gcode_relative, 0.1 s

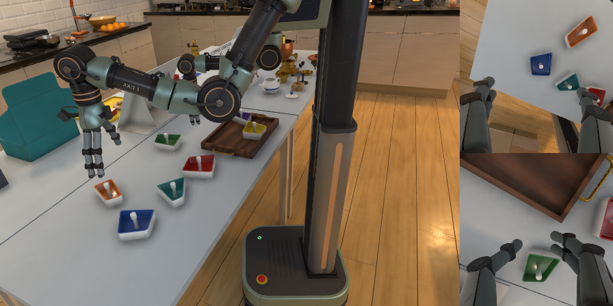R 404 -233 119, -1 1 -100, -13 99 1, 44, tips 0 -31 145, 12 30 147, -12 30 146. L 537 312 285, 0 0 -100, 0 -100 0, 126, tips 0 75 145, 12 -74 147, -12 -74 147. Base. Camera 167 969 686, 7 -85 -53, -100 -4 -7

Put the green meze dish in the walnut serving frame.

T1 G91 G1 X27.8 Y3.1 Z0.3 A-0.2 B-0.1 C0.0 S44.6
